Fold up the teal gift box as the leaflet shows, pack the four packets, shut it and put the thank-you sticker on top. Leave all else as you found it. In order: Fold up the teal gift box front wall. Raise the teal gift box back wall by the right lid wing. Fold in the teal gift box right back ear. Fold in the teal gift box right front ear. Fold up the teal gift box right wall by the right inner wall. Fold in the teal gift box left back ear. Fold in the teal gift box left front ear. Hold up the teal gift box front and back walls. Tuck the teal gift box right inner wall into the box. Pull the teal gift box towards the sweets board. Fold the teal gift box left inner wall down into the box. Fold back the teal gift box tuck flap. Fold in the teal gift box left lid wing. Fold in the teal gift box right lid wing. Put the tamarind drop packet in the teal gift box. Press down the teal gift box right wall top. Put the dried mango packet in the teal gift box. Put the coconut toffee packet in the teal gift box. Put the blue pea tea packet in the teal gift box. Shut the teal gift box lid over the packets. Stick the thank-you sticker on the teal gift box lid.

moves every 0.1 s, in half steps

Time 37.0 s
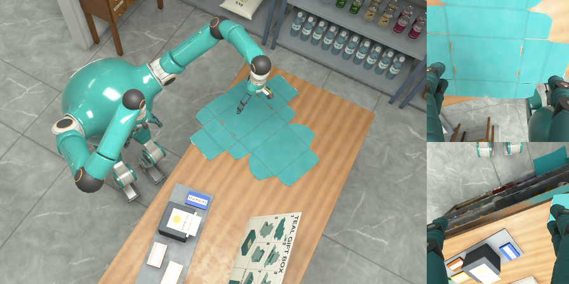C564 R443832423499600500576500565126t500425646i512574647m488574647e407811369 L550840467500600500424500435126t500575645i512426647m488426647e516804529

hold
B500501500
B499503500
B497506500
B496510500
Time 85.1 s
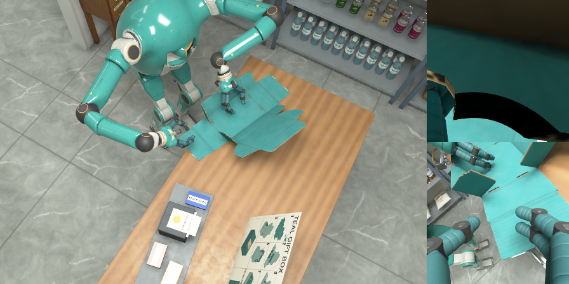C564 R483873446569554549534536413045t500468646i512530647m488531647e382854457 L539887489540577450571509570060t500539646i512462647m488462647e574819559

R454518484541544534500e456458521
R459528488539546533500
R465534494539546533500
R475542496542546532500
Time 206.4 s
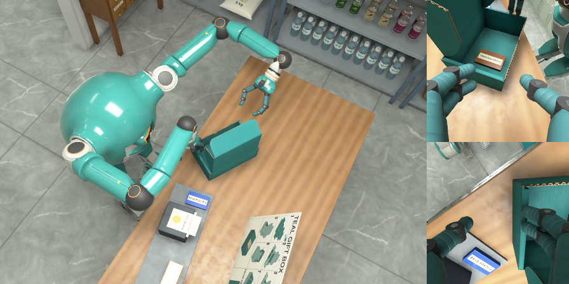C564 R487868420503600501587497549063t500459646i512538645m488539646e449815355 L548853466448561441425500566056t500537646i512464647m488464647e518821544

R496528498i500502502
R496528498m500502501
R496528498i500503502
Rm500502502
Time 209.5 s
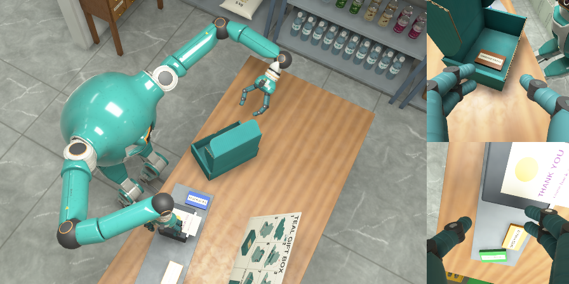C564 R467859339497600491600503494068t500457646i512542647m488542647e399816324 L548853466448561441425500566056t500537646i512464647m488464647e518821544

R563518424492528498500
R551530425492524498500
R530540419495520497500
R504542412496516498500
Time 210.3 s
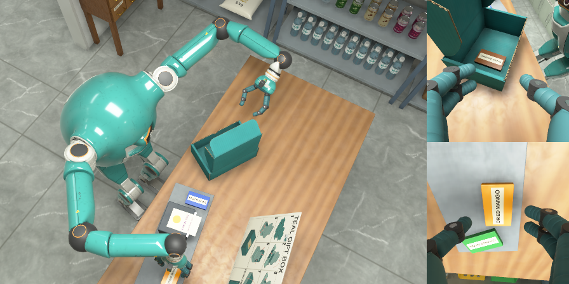C564 R476870307495599487594500467068t500457646i512542647m488542647e406823324 L548853466448561441425500566056t500537646i512464647m488464647e518822544

hold
R498522495503502499500e496504498
R495542488506504496500e492514494
R494546486508506497500e489518495
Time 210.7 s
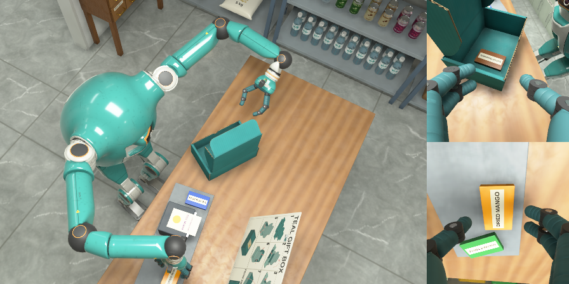C564 R476873307496599488594500466068t500457646i512542647m488542647e405825323 L549853466448561441425500566056t500537646i512464647m488464647e518821544

R493542487508504497500
R496536491505502498500
R496528494504500497500
R497524496504500497500
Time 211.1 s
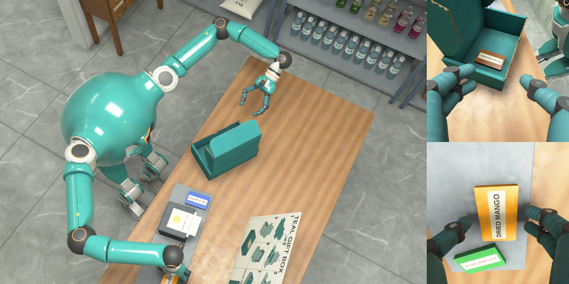C564 R475882304497600493593500464068t500457646i512542647m488542647e403828322 L549853466448561441425500566056t500537646i512464647m488464647e518822544

R497522496504500497500
R499514497
hold
hold
Rt500504500i500496500m500496500
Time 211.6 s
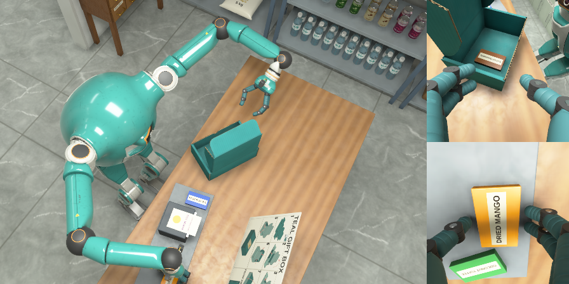C564 R475885304499600495593499464068t500457646i512541647m488542647e402829322 L548853466448561441425500566056t500537646i512464647m488464647e518822544

Rt500505500i500495500m500495500
Rt500505500m500495500
Rt500505500i500495500m500495500
Rt500505500i500495500m500495500
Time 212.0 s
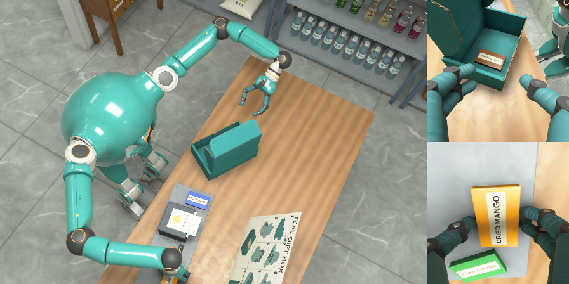C564 R475885304499600495593499464059t500462646i512539646m488538647e402829322 L549853466448561441425500566056t500537646i512464647m488464647e518822544

Rt500505500i500495500m500495500
Rt500505500i500495500m500495500
Rt500499500i500495500m500500499
Rt500499500i500495500
Rt500504499i500499500m500497499
Rt500509499i500497500m500494500
Rt500512497i500495499m500492499
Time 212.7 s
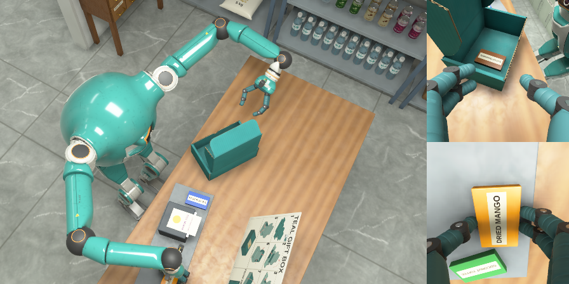C564 R475885304499600495593499464052t500466646i512535646m488534646e402829322 L548853466448561441425500566056t500537646i512464647m488464647e518822544

R500500500t500510498i500494499
R500490500i500493499m500492499
R501476498
R501456498
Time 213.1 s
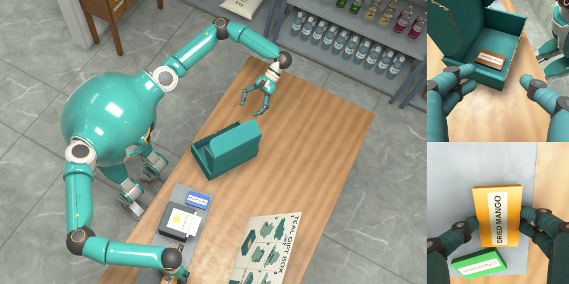C564 R475883303498600495593500464051t500467645i512535646m488535646e403829322 L549853466448561441425500566056t500537646i512464647m488464647e518822544

R500446500
R500462500
R502486501
hold
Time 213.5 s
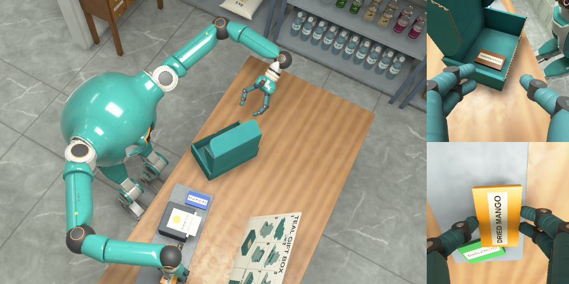C564 R475875303499600495593499464051t500467645i512535646m488535646e403826322 L548853466448561441425500566056t500537646i512464647m488464647e518822544

hold
R478474529500496500500
R460450563497492501500e451468500
R454444578496492500500
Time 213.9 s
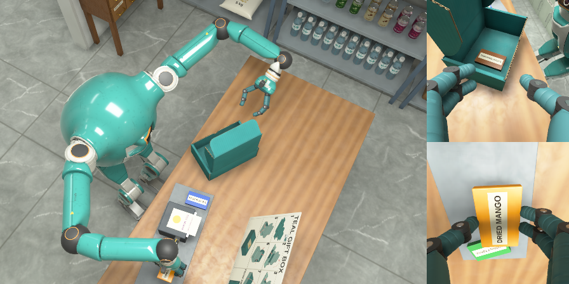C564 R471870310499600494594499467051t500467645i512535646m488535646e398823322 L549853466447561441425500566056t500537646i512464647m488464647e518822544

R461450583496492498500
R467456589498490499500
R472460591497488501500
R478464597497488501500
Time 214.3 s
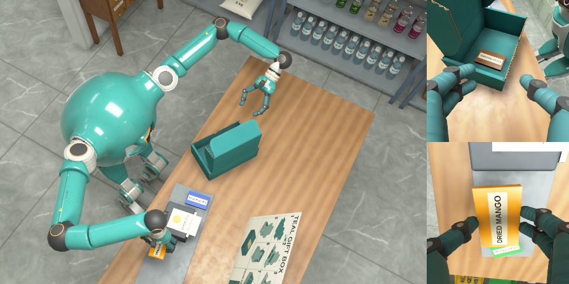C564 R463860329500600491597497474051t500467645i512535646m488535646e391818323 L549853466447561441425500566056t500537646i512464647m488464647e518821544

R484468599498490499500
R489474602498490499500e515472510
R494478602496488500500
R498480602496488500500
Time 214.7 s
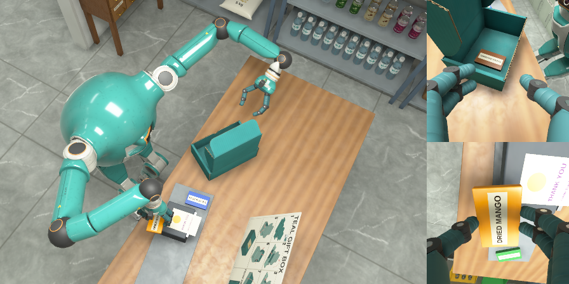C564 R460854351502599488598496482051t500467645i512535646m488535646e394812325 L548853466448561441425500566056t500537646i512464647m488464647e518821544

R502484604498488499500
R505486601498486499500
R509488603496486500500
R514490601496488500500
